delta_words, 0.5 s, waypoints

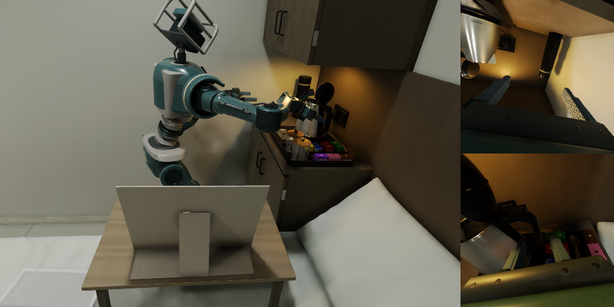R 445 418 1250, 87 42 27, 29 2 -96, 46. L 151 427 1583, 97 1 25, -25 0 97, 104. Base. Camera 1494, 3 45 89, 100 -7 0

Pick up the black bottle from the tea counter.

R right 0 B519493450
